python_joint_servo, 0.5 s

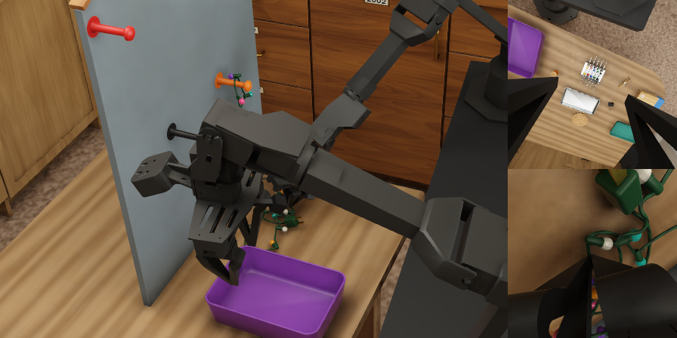R joints 47 46 85 -28 39 106, 462 -120 18, 37 -3 -93, 58 78 21, 2. L joints -1 -18 85 2 113 2, 301 469 455, -1 -3 -100, -5 100 -3, 66. Camera -32 1136 1177, 32 -72 -62, -93 -35 -8
right.servo_j([0.827, 0.806, 1.482, -0.486, 0.674, 1.856])
right.gripper.move(0.002)
left.servo_j([-0.021, -0.307, 1.487, 0.032, 1.972, 0.040])
left.gripper.move(0.066)

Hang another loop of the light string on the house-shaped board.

right.servo_j([0.851, 0.709, 1.565, -0.478, 0.702, 1.882])
right.gripper.move(0.000)
